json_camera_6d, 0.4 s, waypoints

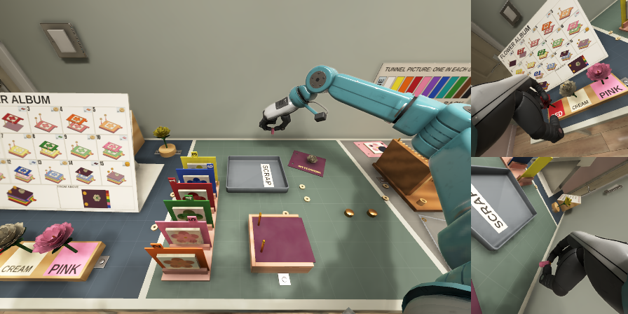R 133 -99 619, 4 50 87, -100 -4 6, 1, tips 18 34 106, 19 56 108, 7 44 65. L -456 149 220, 0 76 65, 26 62 -74, 24, tips 16 -19 106, 17 -74 108, 6 -43 74. Base. Head -28 40. Camera 403, 0 -77 -64
{"right": {"position": [0.133, -0.099, 0.619], "rotation": [-0.069, 0.866, -0.496, -0.997, -0.042, 0.065], "gripper": 0.001, "thumb": [0.018, 0.034, 0.106], "index": [0.019, 0.056, 0.108], "middle": [0.007, 0.044, 0.065]}, "left": {"position": [-0.456, 0.149, 0.220], "rotation": [0.965, -0.166, 0.203, 0.262, 0.624, -0.736], "gripper": 0.024, "thumb": [0.016, -0.019, 0.106], "index": [0.017, -0.074, 0.108], "middle": [0.006, -0.043, 0.074]}, "base": [0.000, 0.000, 0.000], "head": [-0.489, 0.698]}

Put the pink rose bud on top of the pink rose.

{"right": {"position": [0.013, -0.091, 0.519], "rotation": [0.016, 0.866, -0.500, -1.000, 0.016, -0.004], "gripper": 0.000, "thumb": [0.018, 0.037, 0.105], "index": [0.020, 0.052, 0.107], "middle": [0.007, 0.044, 0.066]}, "left": {"position": [-0.456, 0.149, 0.220], "rotation": [0.965, -0.166, 0.203, 0.262, 0.624, -0.736], "gripper": 0.024, "thumb": [0.016, -0.019, 0.107], "index": [0.017, -0.074, 0.108], "middle": [0.006, -0.043, 0.074]}, "base": [0.000, 0.000, 0.000], "head": [-0.489, 0.699]}
